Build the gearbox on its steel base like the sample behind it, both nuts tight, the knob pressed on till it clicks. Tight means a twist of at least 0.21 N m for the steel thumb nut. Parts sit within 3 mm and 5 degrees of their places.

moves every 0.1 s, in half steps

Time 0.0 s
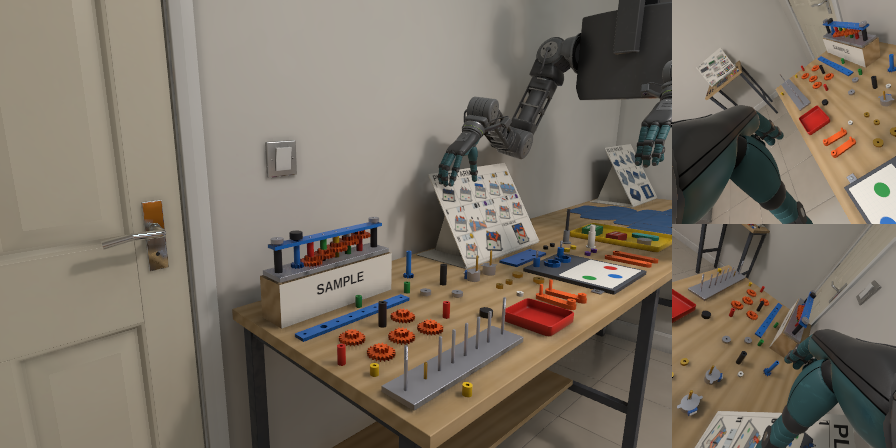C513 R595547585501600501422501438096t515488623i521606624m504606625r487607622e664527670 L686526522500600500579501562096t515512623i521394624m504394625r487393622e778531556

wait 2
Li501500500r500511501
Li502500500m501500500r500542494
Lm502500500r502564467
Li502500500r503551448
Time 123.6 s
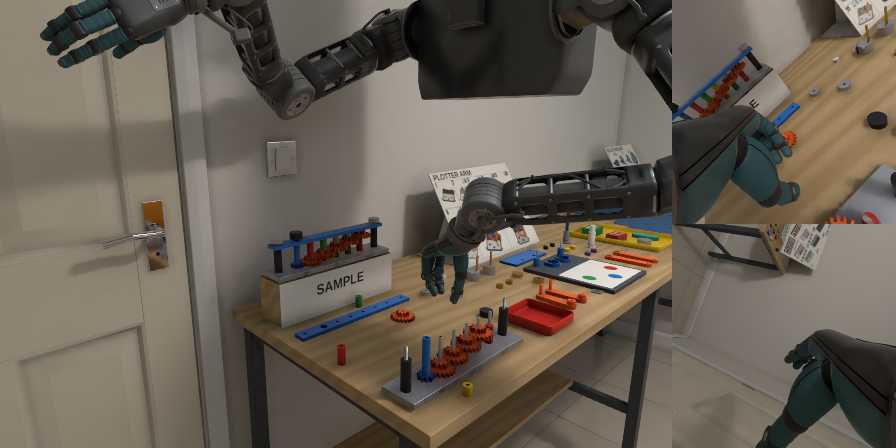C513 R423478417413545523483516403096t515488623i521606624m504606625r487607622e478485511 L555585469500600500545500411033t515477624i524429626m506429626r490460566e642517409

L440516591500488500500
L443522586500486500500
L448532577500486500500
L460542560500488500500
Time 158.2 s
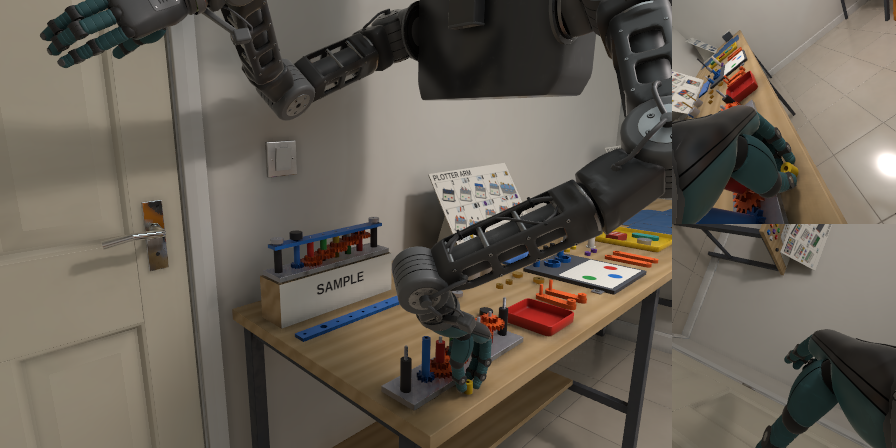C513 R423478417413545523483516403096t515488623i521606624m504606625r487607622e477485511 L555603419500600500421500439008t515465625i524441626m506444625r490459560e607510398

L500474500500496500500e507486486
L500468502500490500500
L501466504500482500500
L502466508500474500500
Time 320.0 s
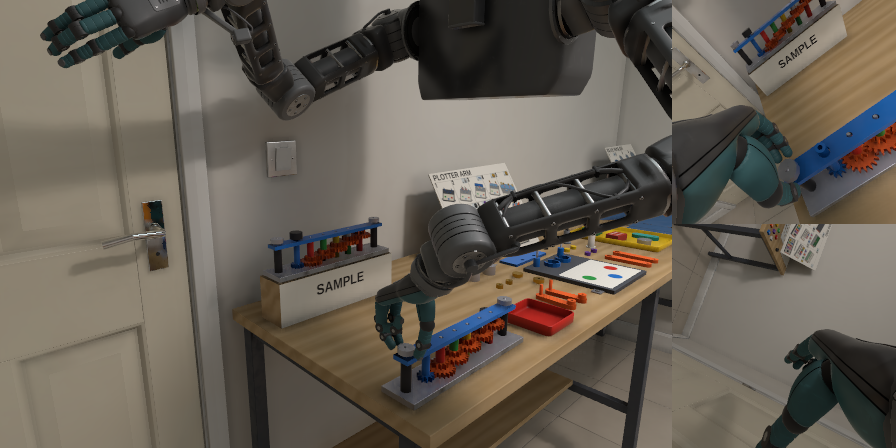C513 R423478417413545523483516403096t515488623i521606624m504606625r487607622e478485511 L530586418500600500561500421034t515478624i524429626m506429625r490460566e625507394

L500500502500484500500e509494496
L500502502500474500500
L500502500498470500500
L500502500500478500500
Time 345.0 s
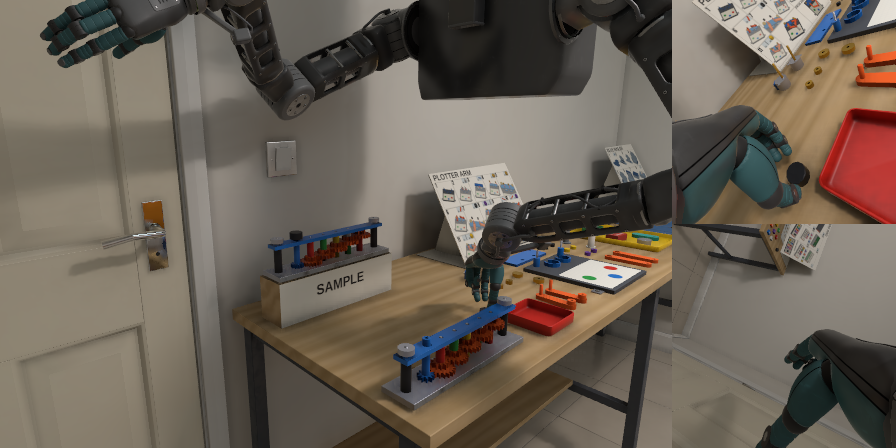C513 R423478417413545523483516403096t515488623i521606624m504606625r487607622e478485511 L586600493500600500506500400038t515480624i524427626m506426625r490460566e643518411

L502514500
L504528501
L505528503
L500520502
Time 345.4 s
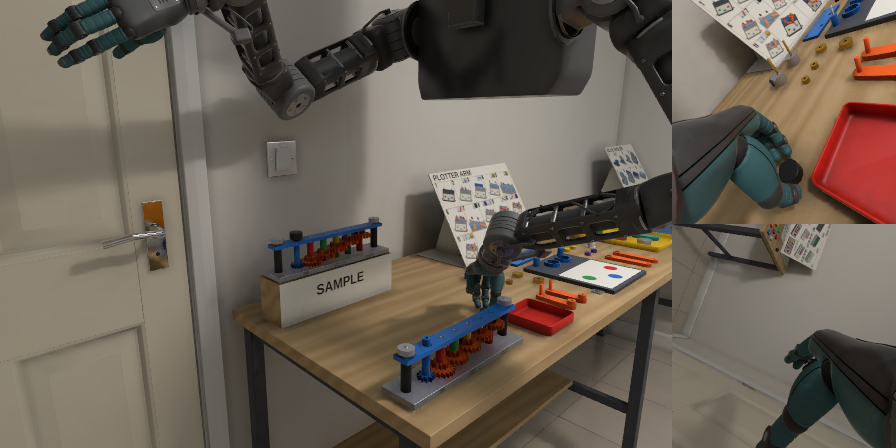C513 R423478417413545523483516403096t515488623i521606624m504606625r487607622e478485511 L586605493500600500506500400038t515480624i524427626m506426625r490460566e642519412

L500512500
L500508498
L500504500
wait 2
L500500500t500495500i500506500m500511500
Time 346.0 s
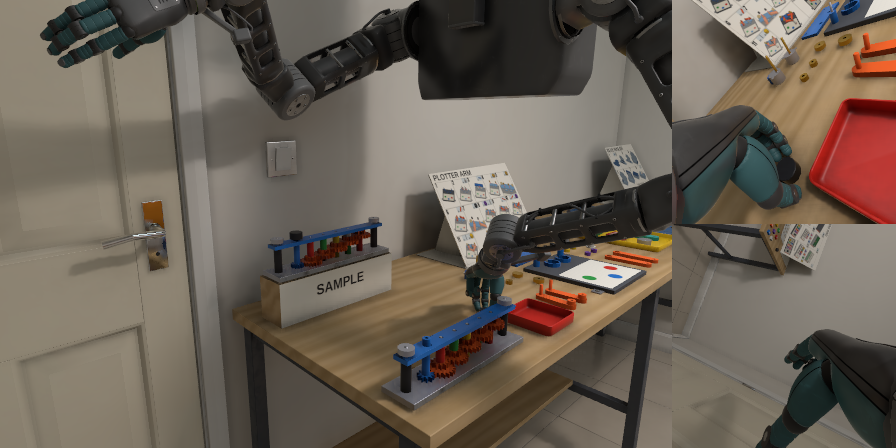C513 R423478417413545523483516403096t515488623i521606624m504606625r487607622e478485511 L586606493500600500506500400039t515480624i524427626m506426625r490460566e642520413

L500496500
Li500506500m500505500
Lt499496500i500506500m500503500
Lt499496500
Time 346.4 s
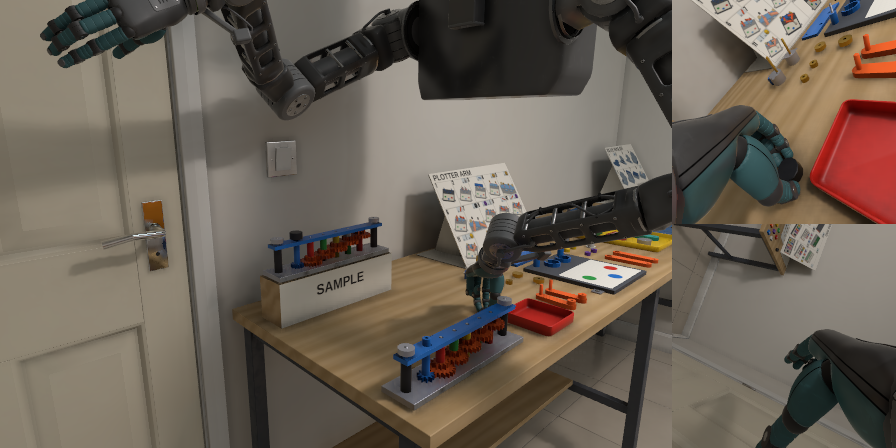C513 R423478417413545523483516403096t515488623i521606624m504606625r487607622e478485511 L586606493500600500506500400026t515475624i524433626m506435625r490460566e642519412

Lt499500500i500502500m500501500
Lt501496499i499502499m500502499
L500498500t502491497i499504498m500503498r500500497
L498488498t502488497i499505498m500505498
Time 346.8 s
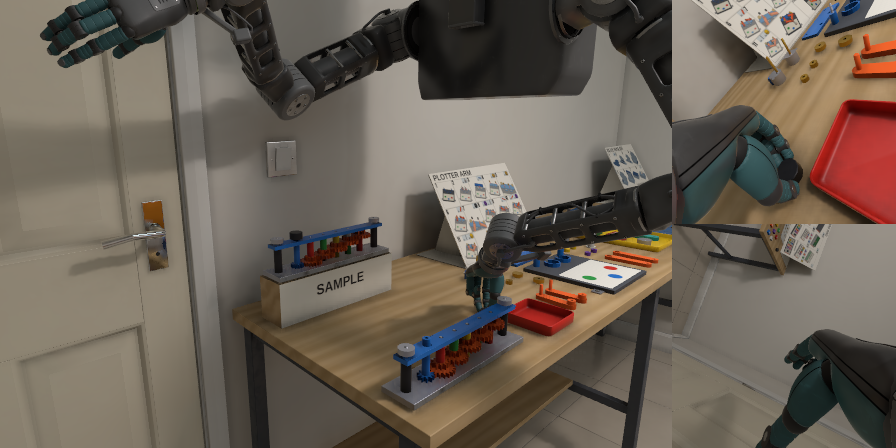C513 R423478417413545523483516403096t515488623i521606624m504606625r487607622e478485511 L586606493500600500506500400024t515474624i524435625m506436625r490460565e642519412

L497476497i499506498r500500497
L492460490500498500500i499507499r500500497
L485448479500494500500
L468444456500492500500r500500497
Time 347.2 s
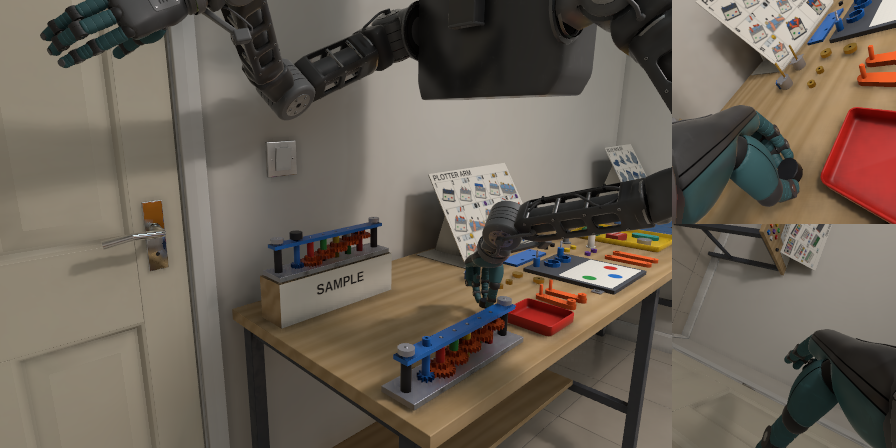C513 R423478417413545523483516403096t515488623i521606624m504606625r487607622e478485511 L585598491500600500508500400023t515474624i524435626m506437625r490459561e643517410

L455450434500492500500
L441460419500492500500t501489498r500499497
L435466412500490500500
L432470409500490500500
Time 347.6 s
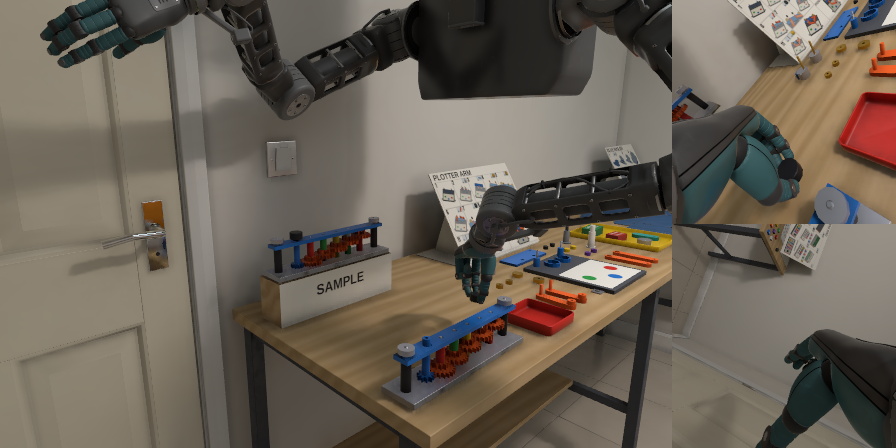C513 R423478417413545523483516403096t515488623i521606624m504606625r487607622e478485511 L573589475500600500514500401023t515474624i524435626m506437625r490459558e641511401

L434470406500490500500r500499498
L434472408500492500500t501491498i499505498
L432472409500492500500t500493498i500504498m500503499r500499499
L432470409500492500500
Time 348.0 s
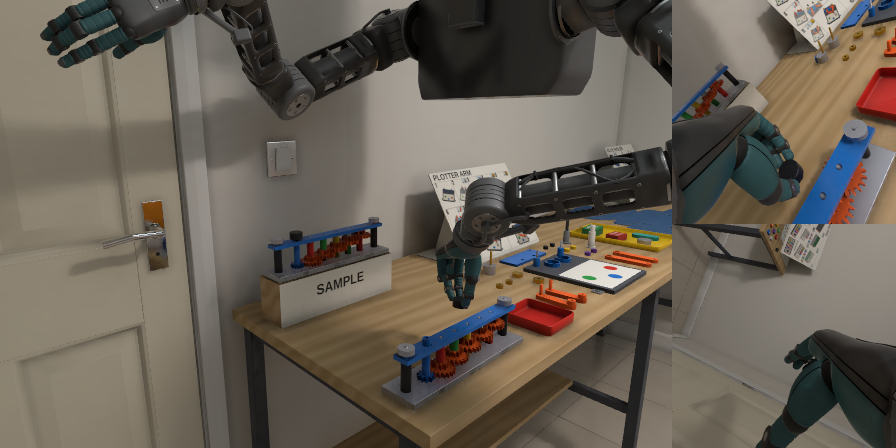C513 R423478417413544523483516403096t515488623i521606624m504606625r487607622e478485511 L560583456500600500520500402023t516474624i524435625m506437625r490458556e637506395

L434470408500490500500
L437472410498490500500
L438474414498490500500
L445478426500492500500e470486484
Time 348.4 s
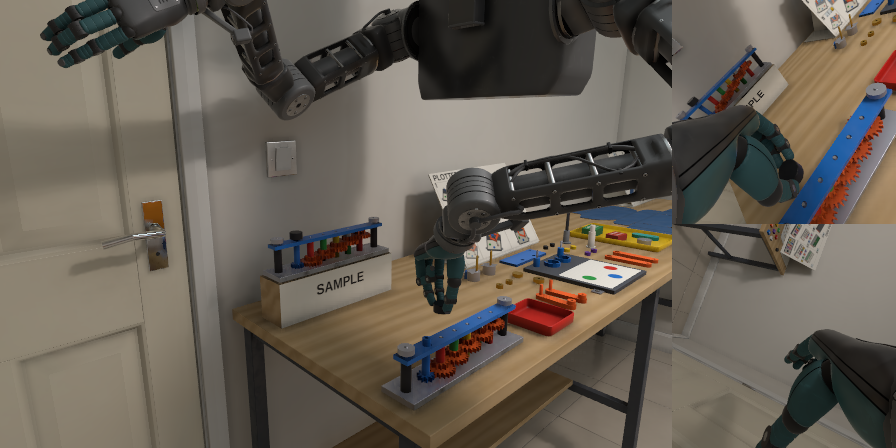C513 R423478417413545523483516403096t515488623i521606624m504606625r487607622e478485511 L546576437500600500527500404023t515474624i524436625m506437625r490457556e632503391

L455484438500492500500
L470492456500492500500
L479498472500492500500
L489502486
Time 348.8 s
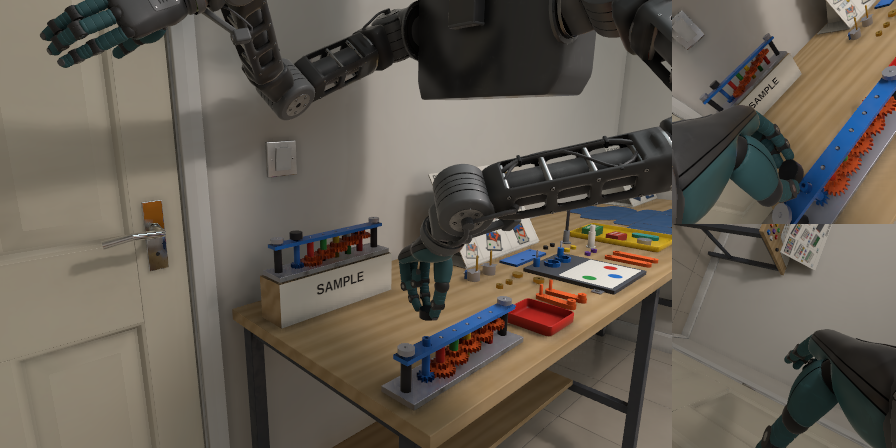C513 R423478417413545523483516403096t515488623i521606624m504606625r487607622e478485511 L539574427500600500533500405023t515474624i524436625m506437625r490457556e628501390

L494500493498498500500
hold
L502500500
hold
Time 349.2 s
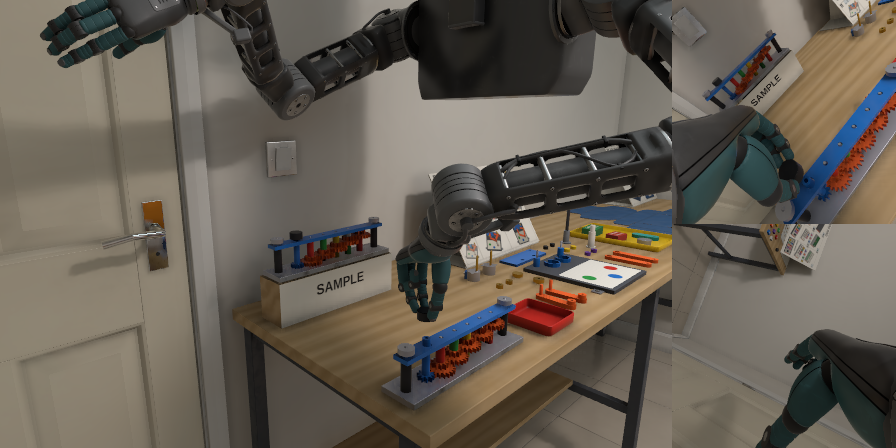C513 R423478417413545523483516403096t515488623i521606624m504606625r487607622e478485511 L539574426500600500533500406023t515474624i524436625m506437625r490457556e628501390

hold
L500500502t501492499
L502500502
hold
hold
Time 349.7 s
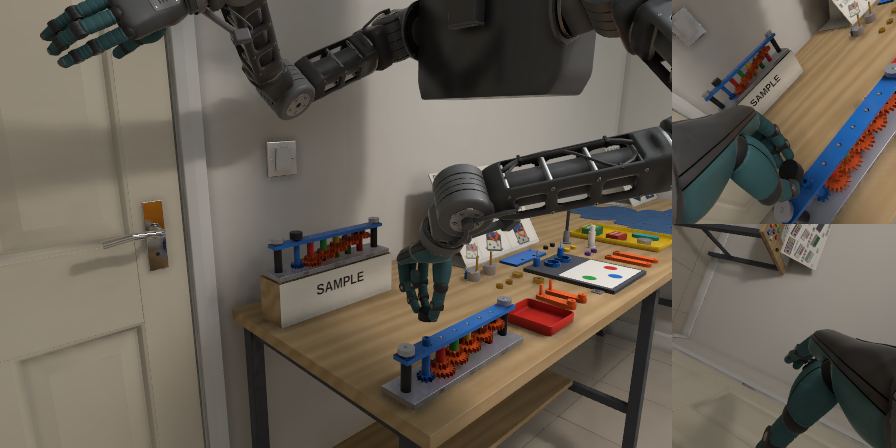C513 R423478417413545523483516403096t515488623i521606624m504606625r487607622e478485511 L539574427500600499533500406023t516474624i524436625m506437625r490457556e628501390

hold
L498518500
L498536500
L498538502
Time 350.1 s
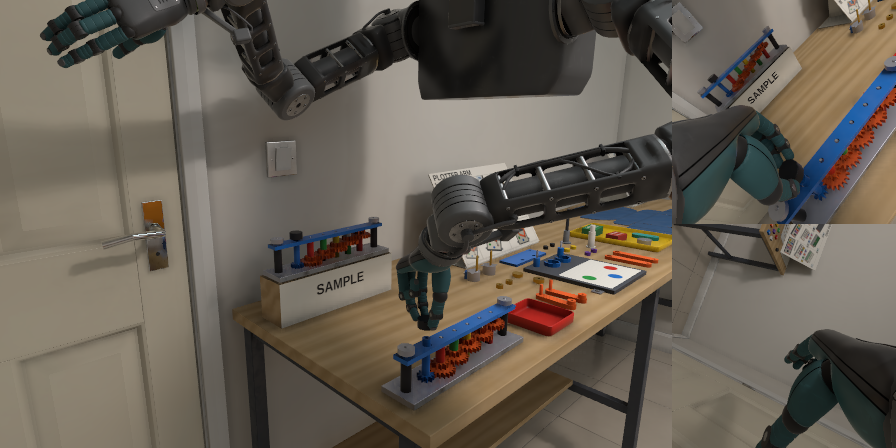C513 R423478417413545523483516403096t515488623i521606624m504606625r487607622e478485511 L539579427500600500533500406023t516474624i524436625m506437625r490457556e627503391

L500528502
L500516500
L500510500
L500506500
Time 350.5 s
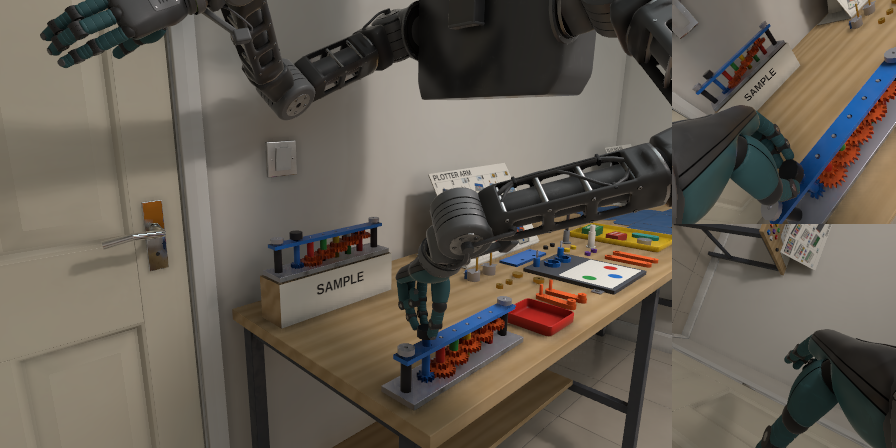C513 R423478417413545523483516403096t515488623i521606624m504606625r487607622e478485511 L539582427500600500533500406023t516474624i524436625m506437625r490457556e627504392

L500508500
L503506497
L503502497
L504502501t501491498
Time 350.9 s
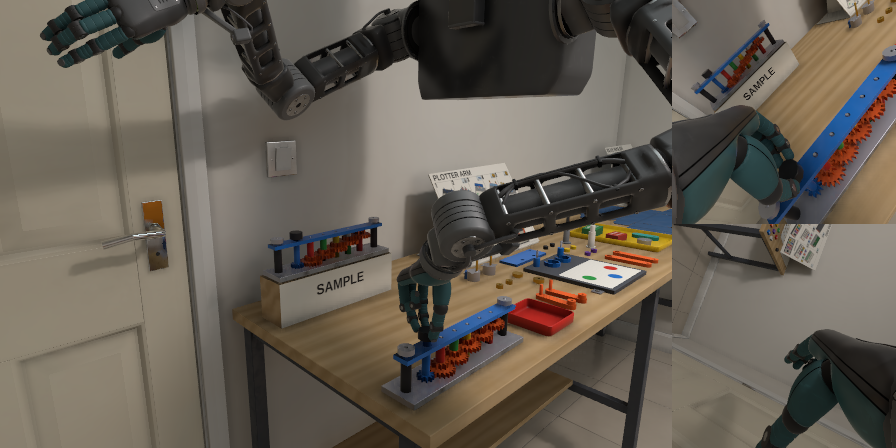C513 R423478417413545523483516403096t515488623i521606624m504606625r487607622e478485511 L539583427500600500533500406023t516474624i524435625m506437625r490457556e627505392

L501502506t502490498
L495502507t501492498i499504500
L490504502t501491498
L493504495t501490498i498505499m500504499
